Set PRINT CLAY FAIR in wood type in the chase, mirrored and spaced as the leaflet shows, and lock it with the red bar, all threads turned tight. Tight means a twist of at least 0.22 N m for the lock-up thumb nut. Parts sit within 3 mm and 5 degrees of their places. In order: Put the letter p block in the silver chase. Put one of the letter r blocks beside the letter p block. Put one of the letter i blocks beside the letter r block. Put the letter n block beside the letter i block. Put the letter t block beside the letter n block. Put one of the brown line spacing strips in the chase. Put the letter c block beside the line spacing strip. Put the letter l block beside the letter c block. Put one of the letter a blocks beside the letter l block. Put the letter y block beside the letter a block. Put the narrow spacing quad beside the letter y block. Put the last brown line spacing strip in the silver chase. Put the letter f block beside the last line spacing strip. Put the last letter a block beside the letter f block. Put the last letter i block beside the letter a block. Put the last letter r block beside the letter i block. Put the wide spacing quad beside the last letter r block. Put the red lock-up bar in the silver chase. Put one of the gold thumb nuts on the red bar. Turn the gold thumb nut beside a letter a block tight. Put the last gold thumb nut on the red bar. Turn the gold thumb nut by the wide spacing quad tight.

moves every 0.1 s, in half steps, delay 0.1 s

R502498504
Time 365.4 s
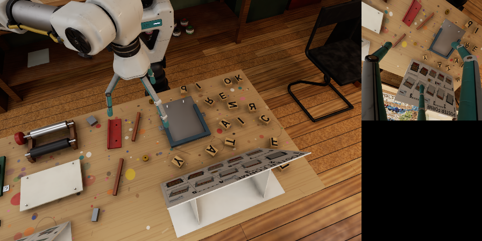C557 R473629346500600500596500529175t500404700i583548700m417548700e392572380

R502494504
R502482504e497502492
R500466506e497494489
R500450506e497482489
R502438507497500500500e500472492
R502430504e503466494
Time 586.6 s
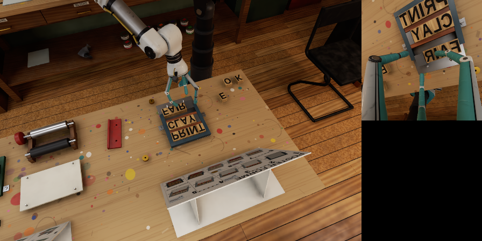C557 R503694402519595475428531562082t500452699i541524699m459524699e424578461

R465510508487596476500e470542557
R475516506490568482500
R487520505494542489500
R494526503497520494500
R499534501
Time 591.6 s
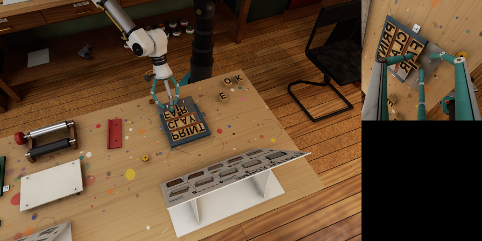C557 R486702398515590460469543585052t500467700i528516700m472516700e419583472

R512500478
R514498477
R514498477
R509498481
R507498487
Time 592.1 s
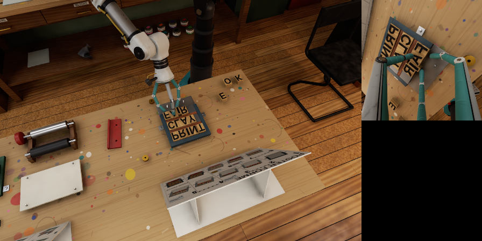C557 R488702394515591460469542585052t500467700i528516700m472516700e420584468

hold
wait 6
R504498501
hold
hold
hold
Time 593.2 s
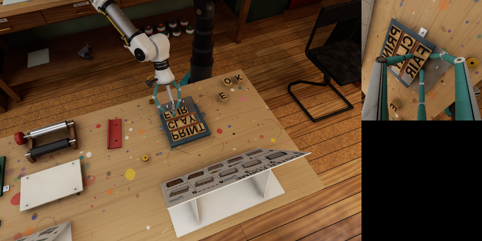C557 R489702393515590460469543585053t500467700i528517700m471516700e420584467

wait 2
R502484504
R500468508
R496444507501502501500e494476524
R489432500503508500500t500498500i502501500m498501500
R464444480508526497500t500492500i507504500m493504500
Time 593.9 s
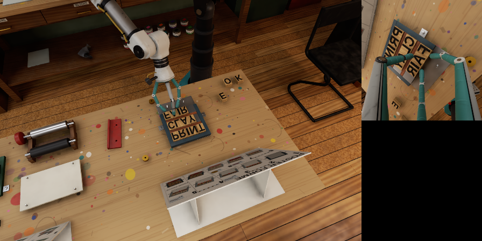C557 R488697393515591460469542585053t500467700i528517700m471516700e419581471

R432466461517546494500t500487500i512506500m489506500
R391486438522574491500t500484500i514508500m486508500e504502490
R359498422527596492500t500484500i515509500m485509500e506508476
R339502419524612495500t500484500i515509500m485509500e512514461
R332502421521618498500t500483500i515509500m485509500e518514446
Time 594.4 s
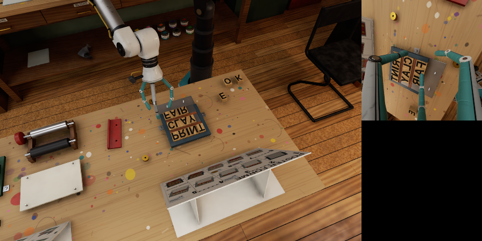C557 R468692384504595469511531595096t500445700i547527700m453527700e420580469

R334500428517622502500t500483500i515508500m485508500e524510437
R334498434511622505500t500484500i515508500m485508500e531510427
R343500442506622511500t500484500i514508500m486508500e535514423
R354500447500616514500t500484499i514508499m486508499
R380504458498600517500t500486499i512507499m488507499
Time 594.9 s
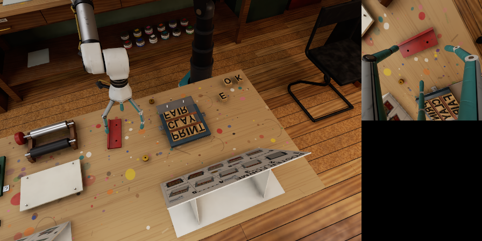C557 R433693370482597486579522556153t500416700i572541700m428541700e425582457

R407506470496578516500
R443506482496550513500
R471504492496526507500
hold
hold
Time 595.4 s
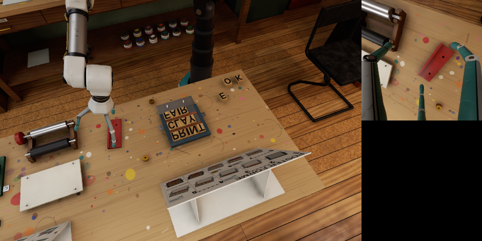C557 R416695366470595495594530516175t500405699i582547699m418547699e429583450

hold
hold
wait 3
R500506503500502500500
R499514501
R499530501499502501500
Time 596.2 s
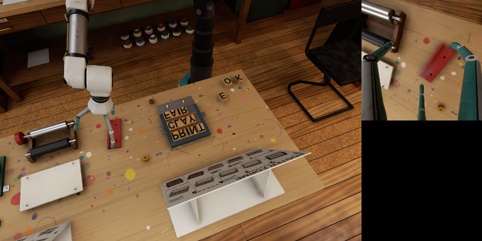C557 R416696366470595495594530515175t500405699i582547699m418547699e430583449

R499542501499502501500e512532476
R500542503e512532476
R501532501t500504500i496498500m504498500e512530476
R501518501t500506500i494497500m506497500e511520480
Rt500506500i495497500m505497500e508516486
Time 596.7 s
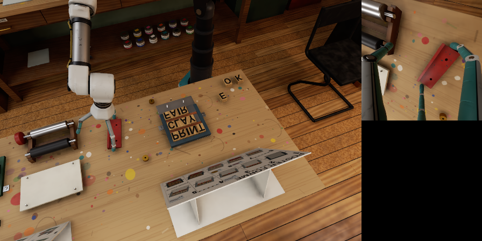C557 R415703366470595495594531515167t500411699i579545699m422544699e431586447

Rt500506501i499500501m505497501
Rt500505502i491496503m508496503
Rt500512503i480490505m518491505
Rt500519503i469484505m529485505
Rt500518502i468484504m531484504
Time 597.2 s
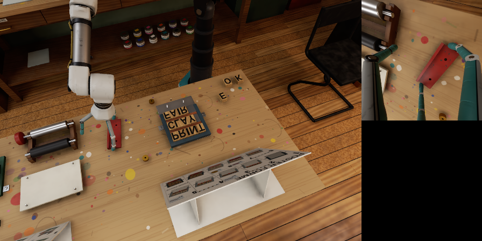C557 R416703366470595495594530515146t500430703i576537700m425537700e431587447

Ri469487504m531487504
Rt500482496i498506499m502506499
Rm501508498
Rt500485497i497508499m502508498
Ri495508500m505507500
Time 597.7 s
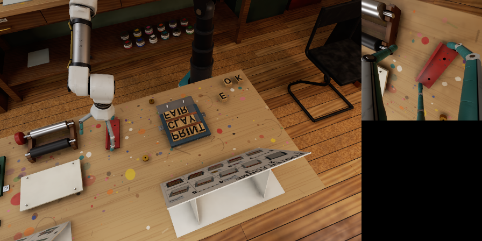C557 R415703366470595495594531515159t500416699i577540699m423542698e431587447

Ri494507500m506505501
R506496503i493506500m507504501
R506496503i493504501
Ri492502502m508501502
Rm509500502
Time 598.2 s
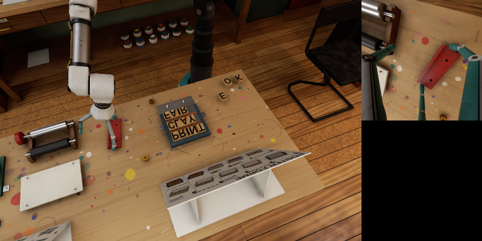C557 R415703366470595495594531515162t500415699i576546698m424546698e431587447

R503496503i491499502m509499502
R503496503i490499502m510498502
Ri489498503m511497503
Ri489497503
R503494503i488496503m512496503
R503484503i487496503m512495503
R503470503i487495503m513495503
R503450503i486495503m513495503
R502438504m514496503
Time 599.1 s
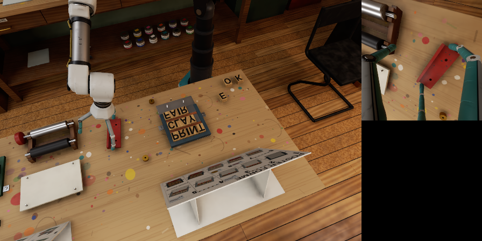C557 R416700365469595495594531515160t500415699i576544699m424543699e430585448

R502444504i485495503m515496503
R503462503i484495503m515496503
R503480503m516496503
R503488503i483496503
Rm517496503
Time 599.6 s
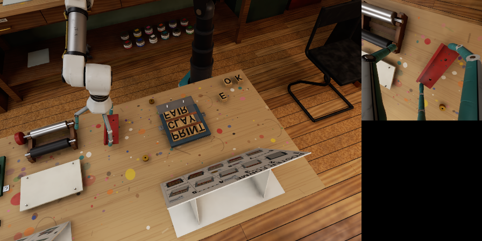C557 R415693366469595495594531515160t500415699i576543699m424543699e429582450

Ri482496503
Rm518495503
Ri481495503m519495503
hold
Ri480495503m520496503
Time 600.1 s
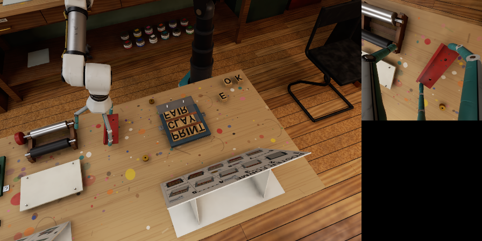C557 R415693366469595495594531515159t500415699i576542699m424542699e429581450

R510496504501496499500
R523496508503486497500i479496503m521496503e499514499
R549498516506466494500e492510512
R583498526508442491500i478496503m522496503e486506520
R614500537508420488500e484502526
R641500546510406487500i477496503m523496503e482502530
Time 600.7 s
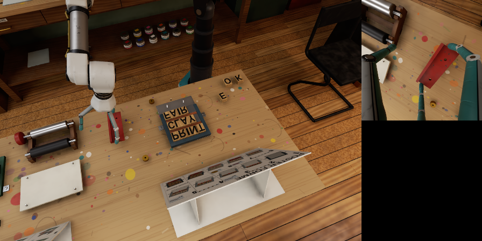C557 R427693368475596491587527541159t500415699i576542699m424542699e427581454

R658500551507396487500
R667498556503392489500i476496503m524496503
R673496562500390492500e489504520
R676496567496390493500i475496503m525496503e492508514
R679494573493390496500m526496503e495508509
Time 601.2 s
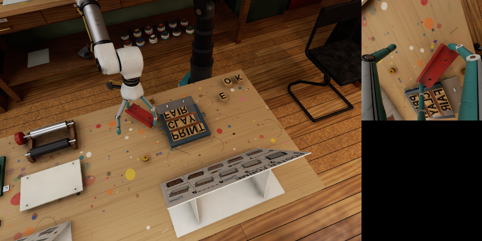C557 R457694377490598481544521587159t500415699i576542699m424542699e424580460

R678496577489392497500i474496503e500504500
R663500578487402499500e504506490
R638506570486418500500i473496504m527496504e508506483
R600508554489440500500e505506483
R560508535494464500500i472496504m528496504
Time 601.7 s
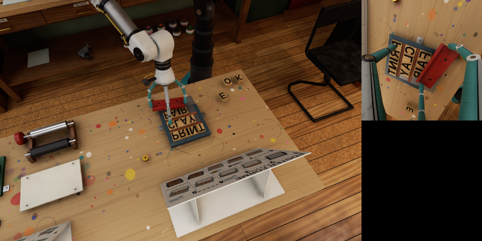C557 R491694391507596471478530593159t500415699i575542699m424542699e424580459

R530504518497482500500m529496504
Ri471496504
Rm530495504
Ri470495504
hold
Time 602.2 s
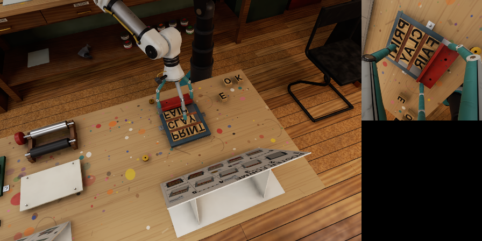C557 R496695393510595470468531589159t500415699i575543699m425543699e425581458

Ri469495504m531495504
hold
Ri468494504m532495504
hold
Ri467494504m533494504
hold
Ri466494504m534494504
hold
R501498501504500501500i465494504m535494504
R503498500507500501500
R503500497510500501500i464493504
R503502497510500501500m536493504
R501506499i463493503
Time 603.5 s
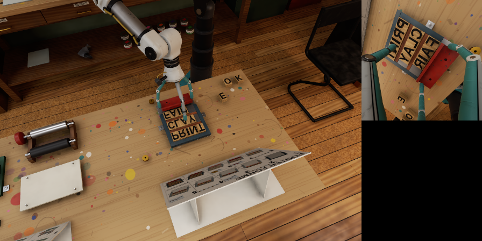C557 R497696393510596474468528590159t500415699i575543699m425543699e426581456

R503510500504500501500m537493504
R501514501
R503514503i462493503m538493504
R500510503
Ri461493503m539493504
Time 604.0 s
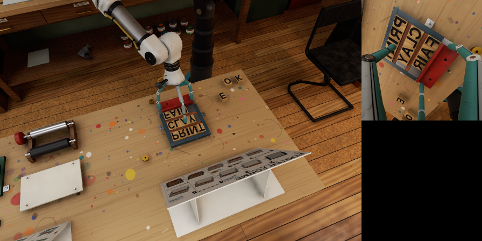C557 R497699393510597476467526591159t500415699i575542699m425543699e427581454

R501500501
Rm540493504
Ri460493504
Rm541492504
Ri459493503
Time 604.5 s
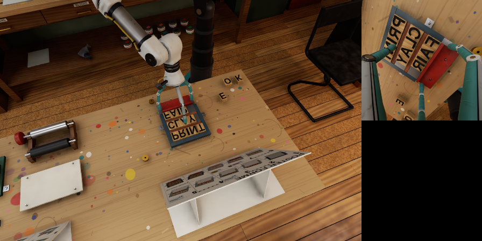C557 R497699393510597476467526591159t500415699i575543699m425543699e427582454

Rm542492504
hold
Ri458492503
Rm543492503
Ri457492503
R500500503m544492503
R500504503i456492503
R500510503m545491503
R503514503
R503514503i455492503
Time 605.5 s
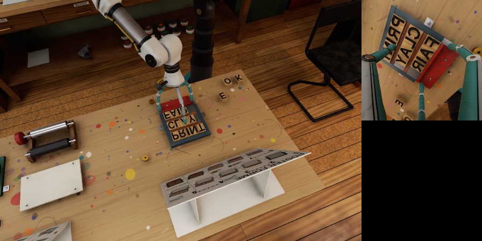C557 R496701393510597476467526591159t500415699i575543699m425543699e427582453

R503510503m546491503
R503504500t500494500i460495506m541495506
R504498496t500490500i464498508m536498508
R506496494i465499508m535498508
Ri467499507m533498507
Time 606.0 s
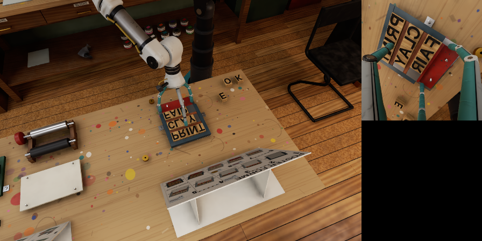C557 R497702392509597476467525591167t500406699i576546701m425546702e428582451

R501502499i468497506m532497506
Ri469496506m530496505
Ri470496505m528495504
Ri471496505m527495504
Ri473496504m526495504
Ri474496504m524495504
Ri475496504m523495504
Ri477496503m522495503
Ri478496503m521496503
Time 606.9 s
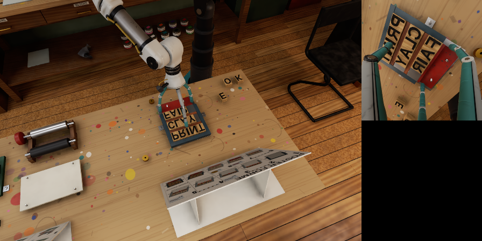C557 R497702392509597477467525591169t500405699i576547701m424547701e428582451

Ri479497503m520496503
Ri481497503m519496503
Ri482497503m517496503
Ri483497503m516496503
Ri485497504m515496504
Ri486497503m514496503
Ri487497503m513496503
Ri488497503m512496503
Ri489497503m511497503
Ri491498503m510497503
Ri492498503m509497503
Ri493498502m508497502
Ri494498502m507497502
Ri495498502m505497502
Ri496498501
Ri497498501m504498501
Ri498499501m503499501
Ri499499500m502499500
Ri499499500m501499500
Ri500499500m500499500
Ri501500500m499500500
Ri502500500m499500500
Ri502500499m498501499
Ri503500499m497501499
hold
Ri503501499
R501496501
